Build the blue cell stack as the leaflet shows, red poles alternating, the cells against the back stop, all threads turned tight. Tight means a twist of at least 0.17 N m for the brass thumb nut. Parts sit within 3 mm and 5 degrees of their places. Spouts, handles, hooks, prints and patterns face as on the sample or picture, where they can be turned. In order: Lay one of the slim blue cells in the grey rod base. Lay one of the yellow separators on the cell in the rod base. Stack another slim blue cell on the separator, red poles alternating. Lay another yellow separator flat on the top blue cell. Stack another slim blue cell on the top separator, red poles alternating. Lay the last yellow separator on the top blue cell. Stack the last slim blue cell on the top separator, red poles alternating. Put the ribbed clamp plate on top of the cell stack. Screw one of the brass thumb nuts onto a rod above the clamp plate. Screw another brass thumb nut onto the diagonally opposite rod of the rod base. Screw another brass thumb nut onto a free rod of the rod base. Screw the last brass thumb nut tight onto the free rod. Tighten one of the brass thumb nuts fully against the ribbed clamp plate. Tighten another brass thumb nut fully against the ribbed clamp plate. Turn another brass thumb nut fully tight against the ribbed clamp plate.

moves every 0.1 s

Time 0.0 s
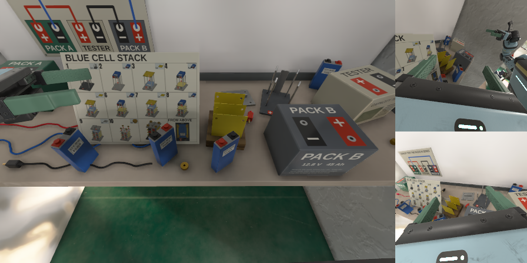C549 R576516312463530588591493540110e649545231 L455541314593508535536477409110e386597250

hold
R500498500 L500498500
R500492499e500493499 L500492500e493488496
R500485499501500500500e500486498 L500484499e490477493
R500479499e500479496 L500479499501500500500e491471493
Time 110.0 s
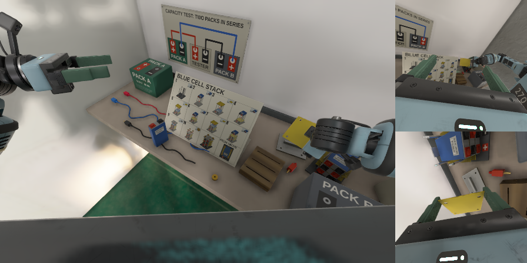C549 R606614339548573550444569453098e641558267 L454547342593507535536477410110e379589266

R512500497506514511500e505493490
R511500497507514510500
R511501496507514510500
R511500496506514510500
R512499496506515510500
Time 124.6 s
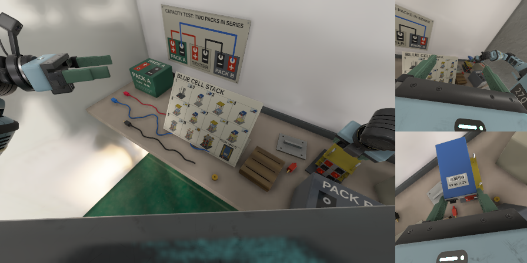C549 R626614330541584535561503421069e647546250 L454547342593508535536477410110e379589265

R506510504
hold
R499498500501500498500
hold
hold
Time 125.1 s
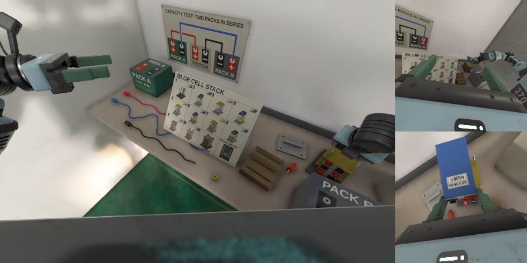C549 R628617331544583535563499422069e647546252 L454547342593508535536477410110e379589265

hold
R500498500502500498500
hold
hold
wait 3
R500497500
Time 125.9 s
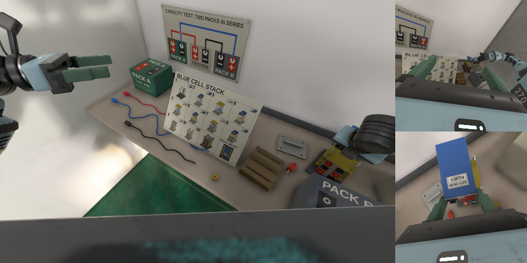C549 R628617331544582536563500422069e647546252 L454547342593508535536477410110e379589265

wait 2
R499498500
hold
R500499499
R503504494
R506509489500500499500
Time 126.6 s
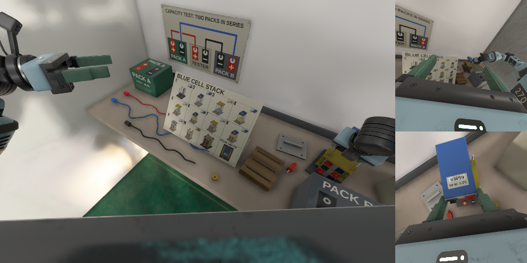C549 R629619329544582536563500422069e647547251 L454547342593508535536477410110e379589265

R505511491
R502512496
R500518499
R499523500
R500521500
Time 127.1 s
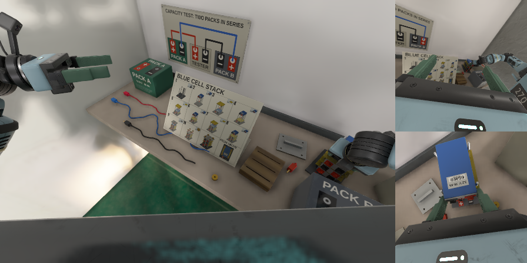C549 R630629328544583535563499422069e646548252 L454547342593508535536477410110e379589265

R500514500
R502507501501500498500
R503502502
hold
R500499501500500500516
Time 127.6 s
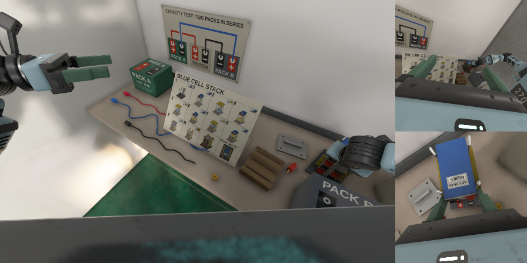C549 R630633329545582535563499422069e646549255 L454547342593508535536477410110e379589265

hold
hold
hold
hold
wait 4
R500501499
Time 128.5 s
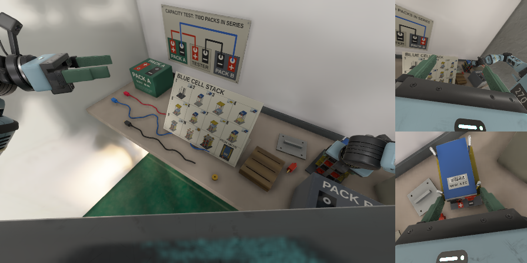C549 R630633329545582535563499422085e646549255 L454547342593508535536477410110e379589266

hold
hold
hold
R496491497
R491483493500500500460
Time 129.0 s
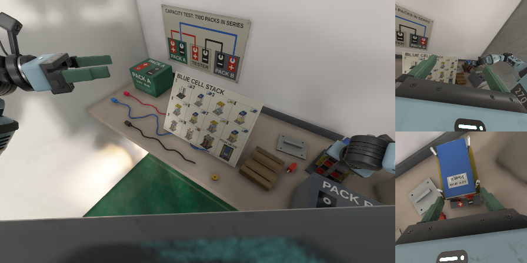C549 R629631327545582535563499422084e646549254 L454547342593508535536477410110e379589265

R487478492500502501460
R486478494500504503462
R486483504500508506500
R486488516500513508500
R486494525500515509500
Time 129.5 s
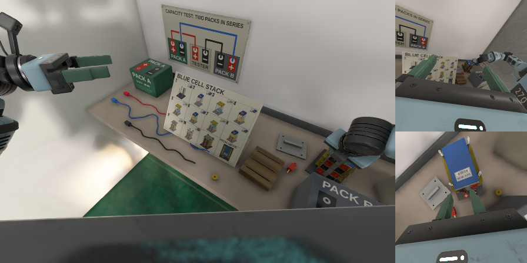C549 R622622330541586529550505414040e645547256 L454547342593508535536477410110e379589266

R488499528500516509500
R490503529500516509500
R491504529500516508500
R491506529499516508500
R491509528499516507500
